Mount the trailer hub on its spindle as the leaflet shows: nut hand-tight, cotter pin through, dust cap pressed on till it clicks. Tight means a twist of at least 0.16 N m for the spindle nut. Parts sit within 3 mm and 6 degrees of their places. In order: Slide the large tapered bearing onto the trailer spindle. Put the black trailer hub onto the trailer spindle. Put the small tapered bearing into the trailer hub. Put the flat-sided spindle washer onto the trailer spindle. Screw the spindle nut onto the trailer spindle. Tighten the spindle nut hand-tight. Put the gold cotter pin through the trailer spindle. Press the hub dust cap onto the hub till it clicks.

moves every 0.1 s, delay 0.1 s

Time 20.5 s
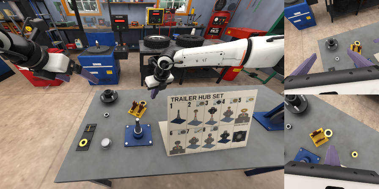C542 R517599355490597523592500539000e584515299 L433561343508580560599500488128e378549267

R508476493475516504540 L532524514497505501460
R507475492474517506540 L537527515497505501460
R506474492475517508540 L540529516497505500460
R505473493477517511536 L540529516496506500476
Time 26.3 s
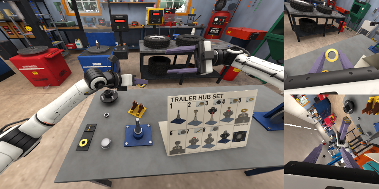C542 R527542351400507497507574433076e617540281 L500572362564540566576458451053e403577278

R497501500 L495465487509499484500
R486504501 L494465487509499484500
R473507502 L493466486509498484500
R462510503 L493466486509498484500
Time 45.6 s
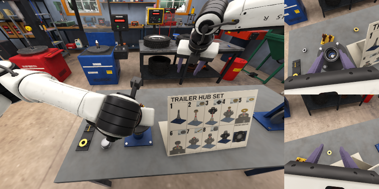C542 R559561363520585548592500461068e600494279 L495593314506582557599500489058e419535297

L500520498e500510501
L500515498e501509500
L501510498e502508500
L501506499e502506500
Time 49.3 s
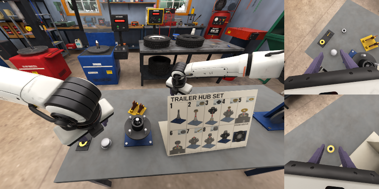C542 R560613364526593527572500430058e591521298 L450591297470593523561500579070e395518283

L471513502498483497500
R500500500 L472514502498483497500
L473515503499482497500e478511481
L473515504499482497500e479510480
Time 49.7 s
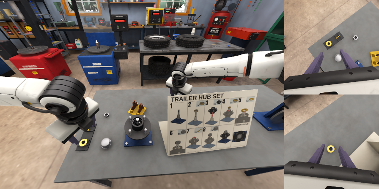C542 R560613364526593527572500430058e591521298 L436598298470595511534500594070e383524274

L473516504499482496500e481511479
L474517504499482496500e484509480
L477515505500484497500e487509483
L480513504500486498500e488510485
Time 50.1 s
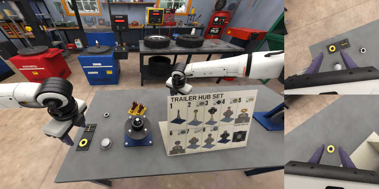C542 R560613364526593527572500430058e591521298 L424606300474597502508500600070e376528265

L488508502500491498500e494505491
hold
L500500501
hold
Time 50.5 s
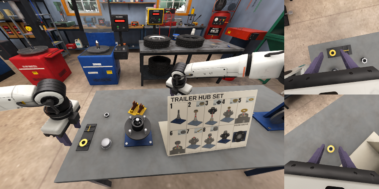C542 R560613364526593527572500430058e591521298 L421608301476597500500500600070e374530263

hold
hold
R501511501
R501524501
R501530501
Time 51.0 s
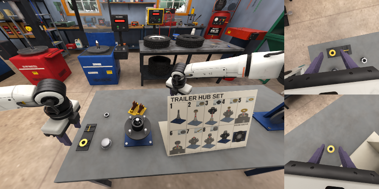C542 R560616365526593527572500430058e591524299 L421608301476597500500500600070e374530263

R501530501
R501525501
R500518501
R500509500
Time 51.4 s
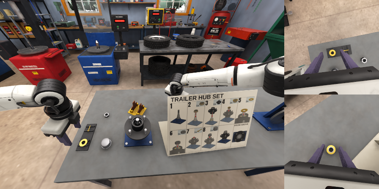C542 R560628365526593527571500430058e589530300 L421608301476597500500500600070e374530263

R500503500
R500501500
hold
hold
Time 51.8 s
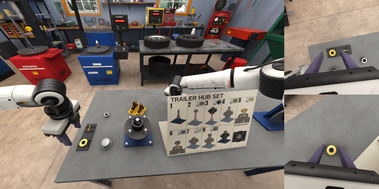C542 R560630365526593527572500430058e589531300 L421608301476597500500500600070e374530263

hold
R500500500499500500477
hold
R500500500500500500500
hold
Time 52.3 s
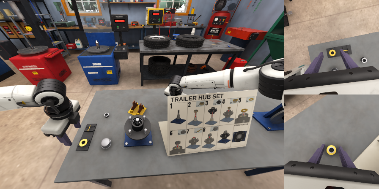C542 R560630365526593527572500430055e589531300 L421608301476597500500500600070e374530263

hold
hold
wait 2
R498485500500499500492
R495469500500496500500
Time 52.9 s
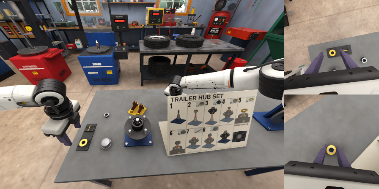C542 R560630365526593527572500430039e589530300 L421608301476597500500500600070e374530263

R489462500500490500500
R484463499500485500500
R479465498500484500500e503478494
R474467496500483500500
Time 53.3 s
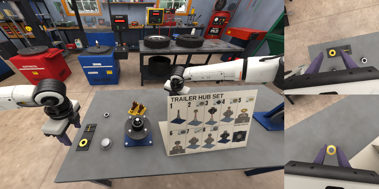C542 R553611365520593532584500446039e592520297 L421608301476597500500500600070e374530263

R470470494499482500500
R468473492499483500500
R466476490500483500500
R465479487500482500500
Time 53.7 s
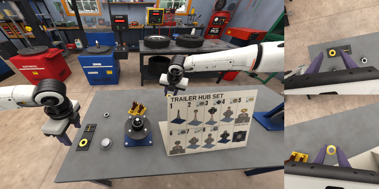C542 R541600362512593535595500468039e590514296 L421608301476597500500500600070e374530263

R465481485500483500500
R465484483500483501500
R465487480500483501500e494490498
R466488477500483500500
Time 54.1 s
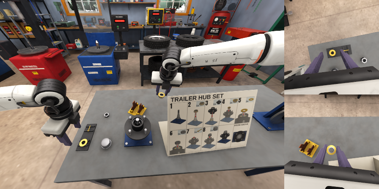C542 R526592355502593538600500494039e588510295 L421608301476597500500500600070e374530263

R467489474500482500500
R468491472499482500500
R470494471499483500500
R471495469500483500500
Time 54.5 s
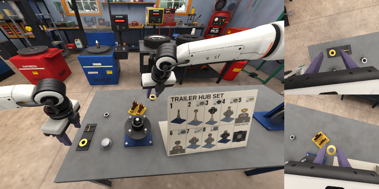C542 R511588343492593537598500521039e585507295 L421608301476597500500500600070e374530263

R474496467500483500500
R476497465499482501500
R478498463499482501500e497495499
R481500463500484500500
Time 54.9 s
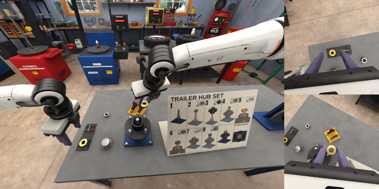C542 R500586328482593533588500547039e584505295 L421608301476597500500500600070e374530263

R485502467500487500500
R490503474499491500500
R495502485
R498502494
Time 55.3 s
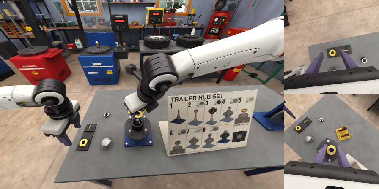C542 R494587315477593530579500561039e582505295 L421608301476597500500500600070e374530263

hold
hold
hold
R500501500
R500502500
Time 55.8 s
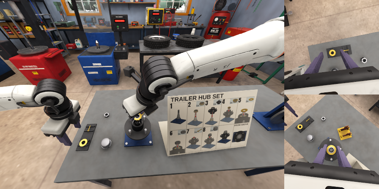C542 R494588314477593530579500561039e581505296 L421608301476597500500500600070e374530263

R500505500
R501506500
R500506500
R500506500
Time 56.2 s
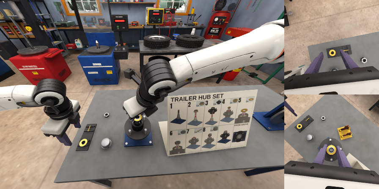C542 R494590314477593530579500561039e581506296 L421608301476597500500500600070e374530263

R500508500
R500510500
R500511500500499500500
R500510500
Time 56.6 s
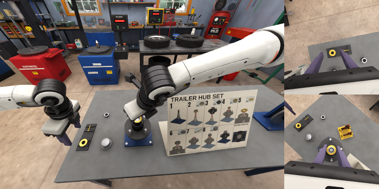C542 R494595314477593529579500561039e580508297 L421608301476597500500500600070e374530263

R500507500
R500504500
R500502500
hold
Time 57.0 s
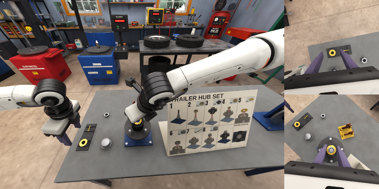C542 R494597314477593529579500562039e580510298 L421608301476597500500500600070e374530263

hold
R500500500500500500511
hold
hold
hold
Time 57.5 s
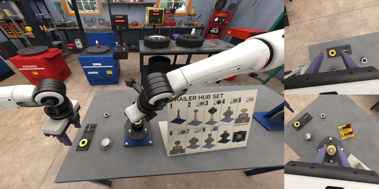C542 R494597315477593529579500562050e580510298 L421608301476597500500500600070e374530263

hold
hold
R501484501501501500500e503490495 L500516500500501500500
R504468503501502501500e508481489 L500531500500501500482
R509459507501506501500 L500534499500501500500
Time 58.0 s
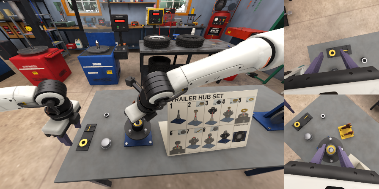C542 R494590315477592531580500560050e582505296 L421615301476597500501500600070e375532264

R515457512502509501500 L500528500
R522459518503510502500 L500517500
R528464523503510502500
R533471527503510502500
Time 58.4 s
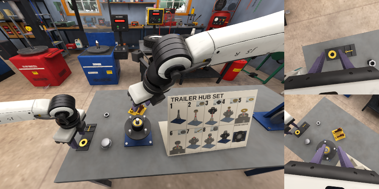C542 R502574321479591537587500550050e592500289 L421623301476597500502500600052e375536265

R537478530503511501500 L500500500
R539484531504511501500e524501485
R540489532504510501500e523504486
R541493532504510501500e521507488
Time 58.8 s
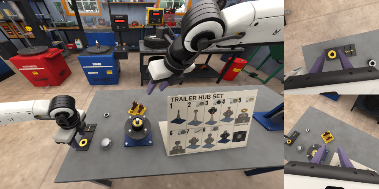C542 R519565334483588544594501535050e603501282 L421623301476597500502500600052e375536265

R541496533504511501500e518508490
R541499533504511500500
R541501533504510500500
R541504532504510500500
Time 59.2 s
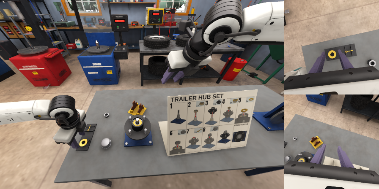C542 R537563349489585551598500520050e611505278 L421623301476597500502500600052e375536265

R540505530504510500500
R533505525503509500500
R524504519503507500500e504503497
R513502510
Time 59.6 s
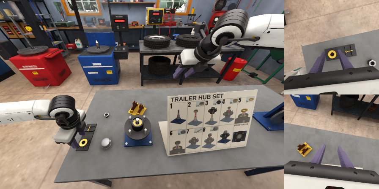C542 R553565361496583556600500506050e614509276 L421623301476597500502500600052e375536265

R504500503
hold
hold
hold
L499508500500501500500
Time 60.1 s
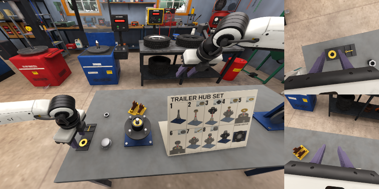C542 R555565363497582557600500505050e615509276 L421623301476597500502500600052e375536265

R500500500 L499514500
L499514500
L500511500
L500507500
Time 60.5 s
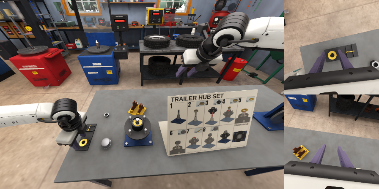C542 R555565363497582557600500505050e615509276 L421628301476597500502500600052e376538266

hold
hold
L500500500
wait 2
L500500500500500500480
hold
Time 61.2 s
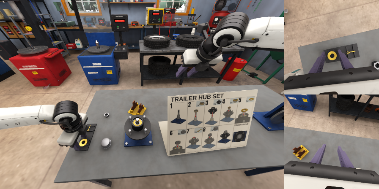C542 R555565363497582557600500505050e615509276 L421629301476597500502500600052e376538266

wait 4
L500500500500500500495
hold
hold
L506488501500504500492
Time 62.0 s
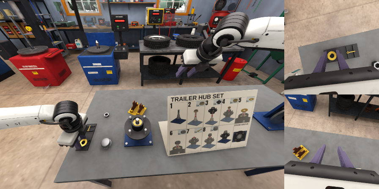C542 R555565363497582557600500505050e615509276 L421629301476597500502500600036e376538266

L513476503500509500500e505488506
L517475504500520501500e504485507
L519480505500531500500
L520483506500535500500
